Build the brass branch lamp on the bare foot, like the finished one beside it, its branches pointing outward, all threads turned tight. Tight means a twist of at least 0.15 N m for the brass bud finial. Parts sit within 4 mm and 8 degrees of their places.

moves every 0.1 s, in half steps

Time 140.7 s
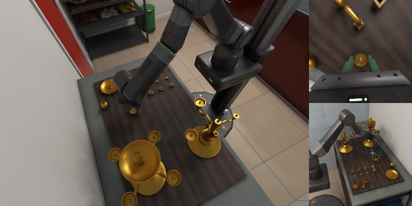C557 R465673350500600500596501473042e527549374

hold
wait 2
R508472501
R519444496500496500500
R548424488500490500500
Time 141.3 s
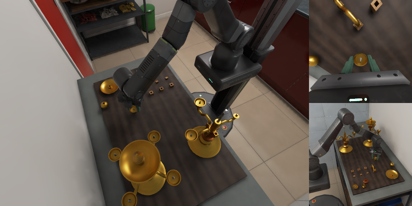C557 R467668349499600500597501474042e530545375

R575420479500486498500
R592420475500482498500
R598424472500480500500
R600426472500480500500
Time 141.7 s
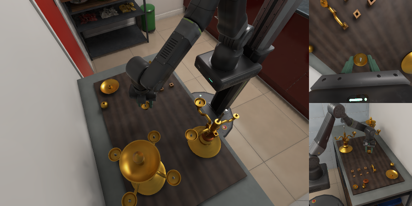C557 R486651344499600500599501487042e547531378

R600426472500480498500
R598426472498480498500
R598424472498480498500
R600424472500480500500
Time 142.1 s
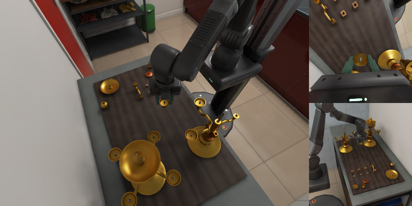C557 R507634337500600500600500502042e565520385

R600426472500480500500
R602430470500480498500
R606438471500480498500
R611450467500480498500
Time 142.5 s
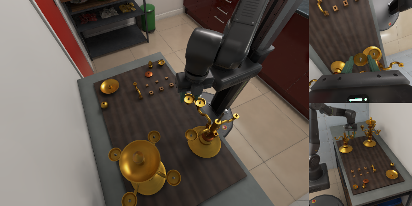C557 R530619331499600500598500518042e580514393

R615464466500478498500
R619482466500478500500
R621498464498478500500
R615514466498480498500
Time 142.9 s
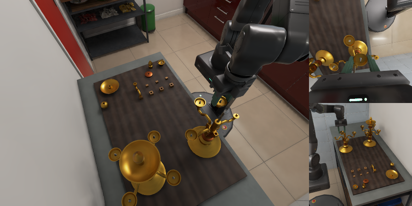C557 R556615323499600500594501534042e590512397

R605524468500482498500
R580524475500486498500
R552518484498490498500
R525508493
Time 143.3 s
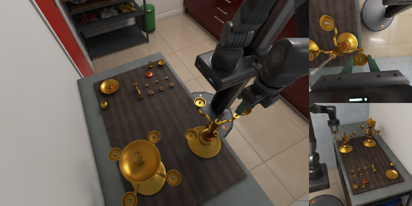C557 R574619317500600500590500544042e594513394

R506502499
hold
R498500502
hold
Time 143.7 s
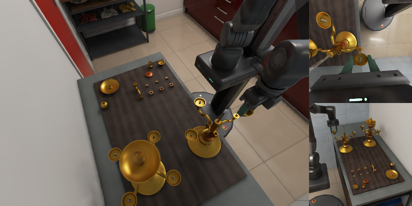C557 R575620317500600500590500544042e594513394

hold
hold
R496500503
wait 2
R500498502
hold
R497504508500500502500
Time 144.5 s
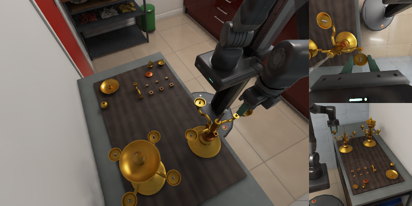C557 R575620317500600500590500544042e594513394

R494516515500500504500
R494524517497500506500
R497526512
R497522508
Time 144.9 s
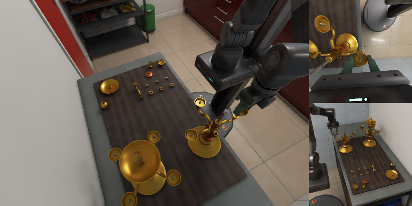C557 R574625320497600499590503544042e594513394

R498518504
R498512502
R500504502
hold
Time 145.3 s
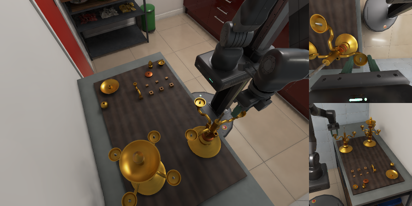C557 R573628320497600499590503544042e594513392

hold
R500506502
R498512502500500500516
hold
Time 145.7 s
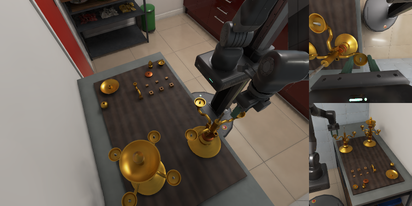C557 R573629320497600499590503544042e594513391

R500502502
hold
hold
hold
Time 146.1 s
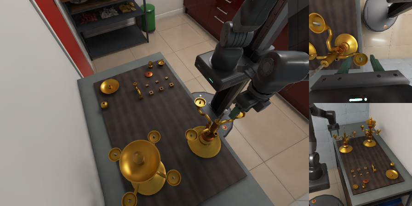C557 R573630320497600499590503544058e594514391

hold
hold
R498478504
R493460511
R474460533
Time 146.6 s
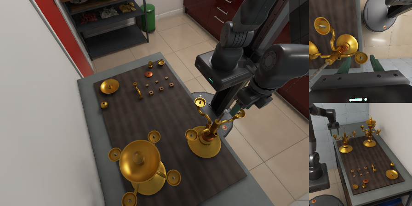C557 R572624321497600499590503544058e594513394

R453474555498500500472
R437488573498500498500
R427498584498500498500
R419508583498502498500
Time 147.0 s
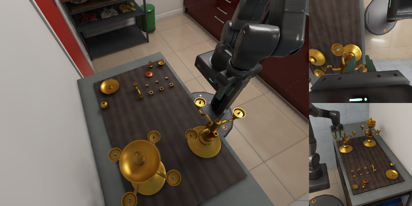C557 R558622337499600497590502544030e592510406

R414516578498502498500
R409524570498500500500
R406528563498500500500
R404534557498500500500
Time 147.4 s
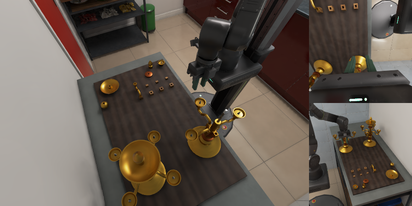C557 R538628352501600495590502543030e587510408

R401540548498500500500
R400544544498502500500
R398544542498502498500
R398544540
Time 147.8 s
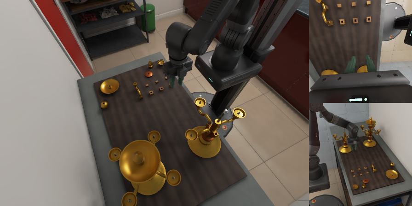C557 R516637362503600493591501542030e574513401

R398546540498500500500
R400546540498500500500
R400546540498500500500
R400544540498500500500
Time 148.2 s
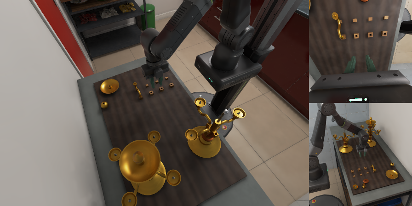C557 R494647370504600491590500543030e555520396

R402544541498502500500
R407542539498502500500
R413538536498500500500
R434530528
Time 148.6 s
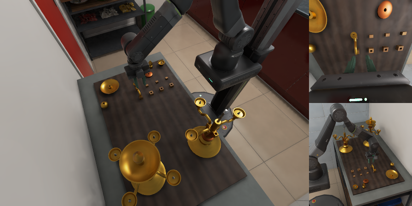C557 R474656379505599489591500542030e536530396

R457520519
R481508508
R496500502500500500500
R502498500
